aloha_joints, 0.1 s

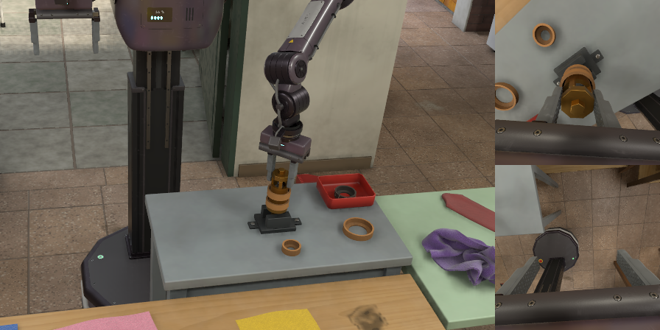R joints -16 146 33 100 -82 53 129, 448 -284 439, 0 0 -100, 0 -100 0, 110. L joints 107 28 -126 82 -64 19 -78, 559 193 137, 0 0 -100, -67 -75 0, 42. Torso joints 802. Base. Camera 1930 -336 1094, -80 26 -53, 26 96 8
[1.867, 0.482, -2.204, 1.425, -1.117, 0.327, -1.364, 0.38, -0.284, 2.555, 0.574, 1.742, -1.428, 0.922, 2.257, 1.00, 0.802, 0.000, 0.000, 0.000]

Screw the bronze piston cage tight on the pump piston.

[1.869, 0.479, -2.211, 1.424, -1.112, 0.330, -1.728, 0.29, -0.284, 2.556, 0.574, 1.742, -1.428, 0.922, 2.258, 1.00, 0.802, 0.000, 0.000, 0.000]
